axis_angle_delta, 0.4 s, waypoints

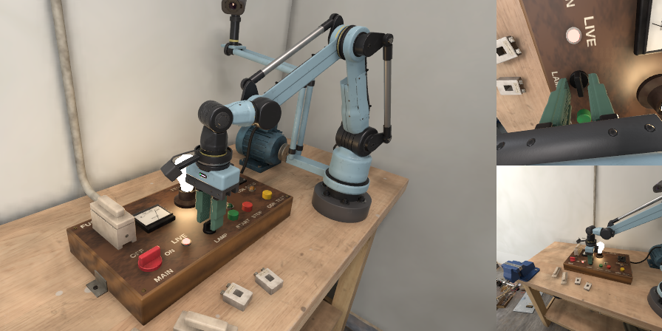R 400 -125 970, 0 0 -100, 3 -100 0, 27. Camera 784 238 1340, -73 -54 -42, -62 78 9

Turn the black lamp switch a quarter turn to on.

position: 0.2 1.4 8.0; gripper: 6.7
